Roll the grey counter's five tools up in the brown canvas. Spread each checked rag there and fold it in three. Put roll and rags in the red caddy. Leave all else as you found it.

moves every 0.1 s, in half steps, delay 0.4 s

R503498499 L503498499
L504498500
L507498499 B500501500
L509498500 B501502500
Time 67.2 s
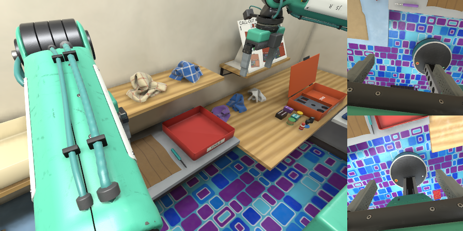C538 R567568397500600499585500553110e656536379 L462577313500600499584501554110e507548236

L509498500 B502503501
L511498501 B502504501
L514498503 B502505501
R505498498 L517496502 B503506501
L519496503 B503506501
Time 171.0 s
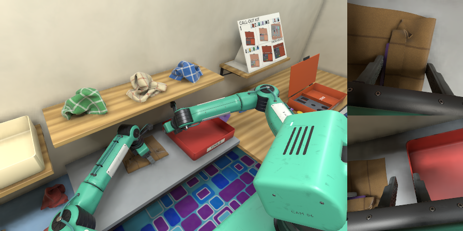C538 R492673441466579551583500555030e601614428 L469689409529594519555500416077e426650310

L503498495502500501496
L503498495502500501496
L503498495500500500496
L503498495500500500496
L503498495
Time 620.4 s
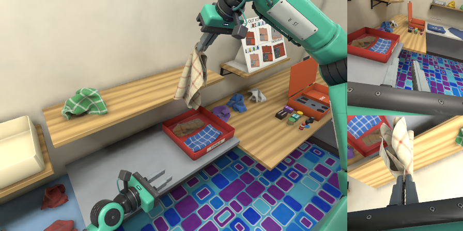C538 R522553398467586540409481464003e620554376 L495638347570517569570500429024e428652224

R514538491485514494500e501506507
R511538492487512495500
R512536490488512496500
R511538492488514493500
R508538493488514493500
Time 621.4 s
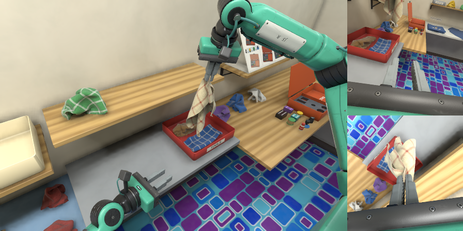C538 R528575392486597521401487496003e621558380 L495638347570517569570500429024e428652224

R505506498496502500500
hold
hold
hold
hold
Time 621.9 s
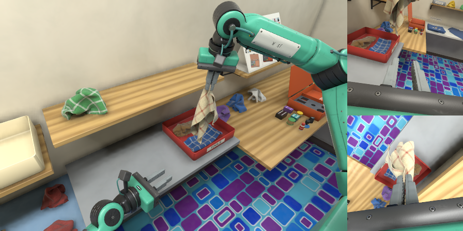C538 R530582391491599514401490504003e621561382 L495638347570517569570500429024e428652224

hold
hold
hold
hold
hold
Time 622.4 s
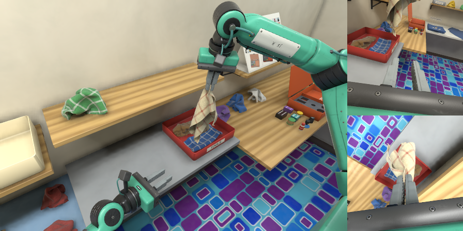C538 R530581391491599514401490504003e621561382 L495637347570517569570500429024e428652224

hold
hold
hold
hold
hold
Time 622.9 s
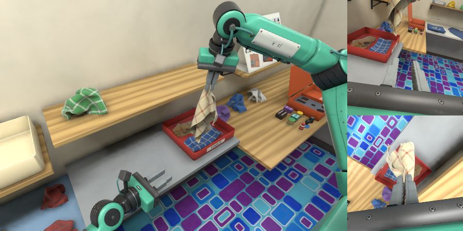C538 R530581391491599514401490504003e621561382 L495638347570517569570500429024e428652224

hold
hold
hold
hold
hold
hold
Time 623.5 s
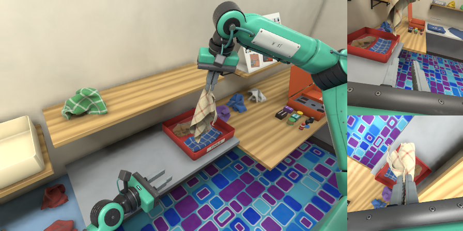C538 R530581391491599514401490504003e621561382 L495637347570517569570500429024e428652224

L503498499500500500540
hold
R503496499 L504496502
R503490499502500501500 L504494505503500499500
R503484499504500502500 L505492507504500497500
R502478496504500502500e498486487 L508488511505500496500
R502474496504500502500e499480481 L510484515506500494500
R504474497505500503500e500480482 L513484518506500494500
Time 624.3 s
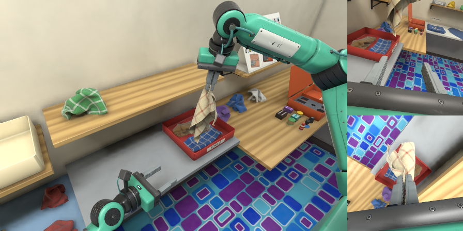C538 R530581391491598514401490504003e621561382 L495637348570517569570500429064e428652225

R503474499505500503500e499482484 L512482520506500492500
R503474499504500502500e498486487 L514482521508500493500
R503474499504500502500 L512482520508500493500
R503474499505500503500 L512480520508500493500
R504474497504502505500 L512482520506500492500
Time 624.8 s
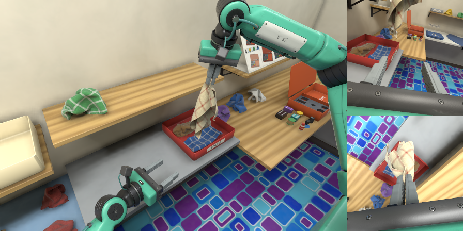C538 R530575391489598518401488503003e622557379 L497634352571510570570500429064e428655229

R504472497504502505500 L512482520506500492500
R503472499505500503500 L512482520508500493500
R503474499 L512482520508500493500
R501474498504500502500 L512480520506500492500
R502474496505500503500 L512480520506498492500
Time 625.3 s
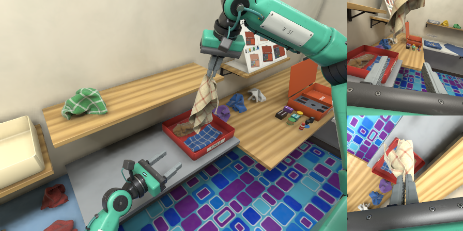C538 R530567391486596523401485503003e622553375 L500629359572499570570500428064e431661238

R504474497505500503500 L512482520508498493500
R504474497505500503500 L511484517508500493500
R503476499 L510486515506500494500
R503478499504500502500 L507488513505500496500
R501482498 L506490510504500497500
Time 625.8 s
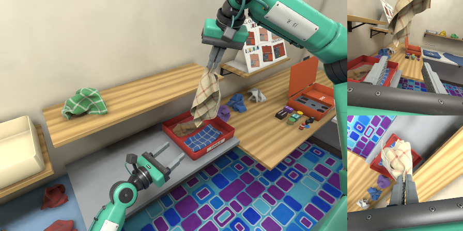C538 R529561391484595526402483503003e621551373 L503624364571490570570500429064e433665244

R502488496
R504494497502500501500 L504494500501500498500
L503496499
Le499498502
R501498498
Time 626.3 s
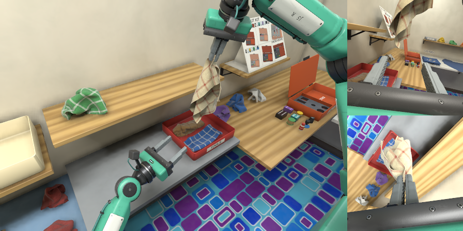C538 R529556391483594529402481502003e620549371 L505621368571483569570500429064e436669250

hold
hold
hold
hold
hold
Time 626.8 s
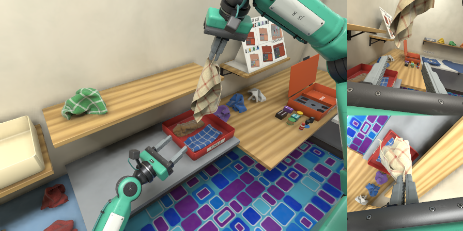C538 R529555391482594529402481502003e620549371 L505621368570483569570500428064e436669251

hold
hold
hold
hold
hold
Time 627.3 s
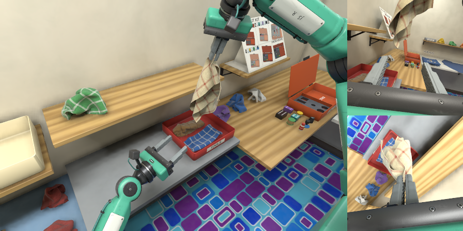C538 R529555391482594529402481502003e620549371 L505621368570483569570500428064e436669251

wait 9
L502498501500500500480
L504498505
L510498512501504498500
L513498518503506499500
L516498526503506499500
L518496530502508496500
L520498531502508496500
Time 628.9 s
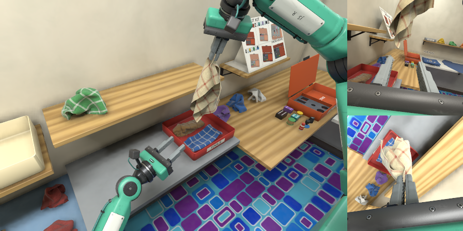C538 R529555391482594529402481502003e620549371 L505621369570483569570500428044e436669251

L519498533504508497500
L519496533504508497500e526510545
L520498531502508496494
L519498528501508498500
L516496526501506498500
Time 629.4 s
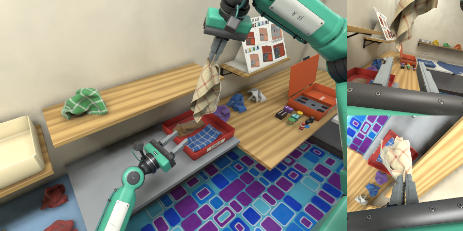C538 R529555391482594529402481502003e620549371 L509621376575479563565500424044e442673262

L516494522503504499500
L518494517503504499500
L518494514501504498500
L516494513501504498500
L517492511500504500500
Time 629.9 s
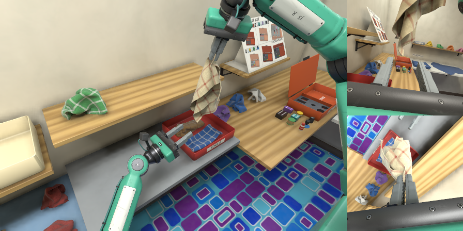C538 R530555391482594529402481502003e620549371 L514620385579476557559500419044e449676274

L517492511500504500500
L513494509
L512494507501502498500
L507496504e503496508
Le498494504
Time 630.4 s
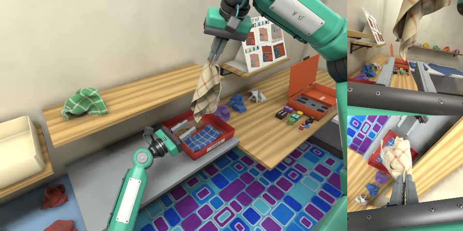C538 R530555391482594529402481502003e620549371 L518619390581475553555500417038e453676280

L501496498
hold
hold
hold
hold
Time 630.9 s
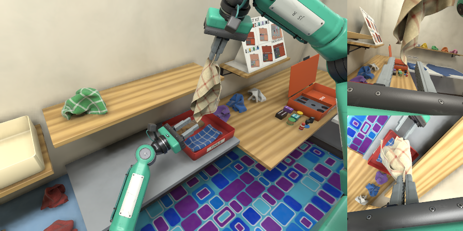C538 R530555391482594529402481502003e620549371 L520618392582474552554500416038e454675283

hold
L500498496
hold
L499498497
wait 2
L508498502
L515496506500500500497
L519494510
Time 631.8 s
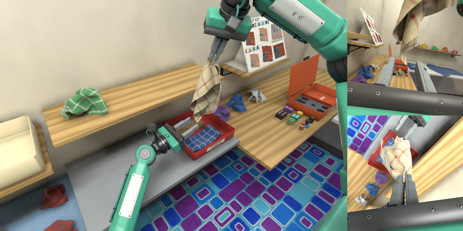C538 R530555391482594529402481502003e620549371 L520618392581474552554500416038e454675283

L519494510
L518494509
L514494507500500500493
L512494504
L506496501
